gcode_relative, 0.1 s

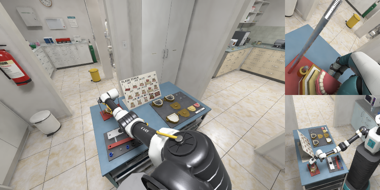R 677 -370 931, 1 1 -100, 98 -20 1, 44, tips 15 13 124, 25 72 125, 6 72 125, -10 43 56, -22 42 51. Base. Head -51 38. Camera 48 -71 1558, 50 -61 -62, -77 -63 0

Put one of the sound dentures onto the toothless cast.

G91 G1 X0.2 Y-0.2 Z-2.6 A0.0 B0.0 C0.0 S29.5
